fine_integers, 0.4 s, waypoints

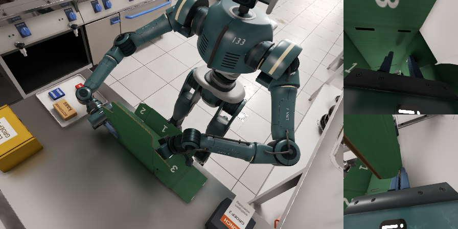R 558 -107 64, -2 94 -34, 100 1 -4, 2. L 512 52 50, 30 -49 -82, 94 2 33, 40. Base. Camera 798 281 806, -51 -33 -79, -67 73 13
55833,-10669,6443,-14649,-14374,-9801,249,51168,5192,5010,18511,17319,-1631,3983,0,0,0

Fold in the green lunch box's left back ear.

55803,-10664,6395,-14605,-14403,-9833,0,48485,8259,4880,18441,17987,-3634,3995,-16,10,-3
